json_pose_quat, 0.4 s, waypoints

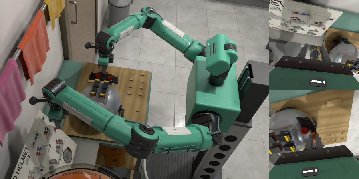R 601 -74 260, -1 0 -100, 3 -100 0, 13. L 705 317 312, 0 0 -100, 4 -100 0, 45. Base. Camera 388 966 1350, 3 -66 -75, -98 -15 10
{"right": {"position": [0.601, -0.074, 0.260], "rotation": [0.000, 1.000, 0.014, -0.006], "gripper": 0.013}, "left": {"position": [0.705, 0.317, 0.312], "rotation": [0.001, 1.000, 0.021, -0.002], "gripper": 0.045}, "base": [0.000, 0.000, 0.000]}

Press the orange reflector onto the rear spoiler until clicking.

{"right": {"position": [0.598, -0.073, 0.256], "rotation": [0.000, 1.000, -0.003, -0.002], "gripper": 0.007}}
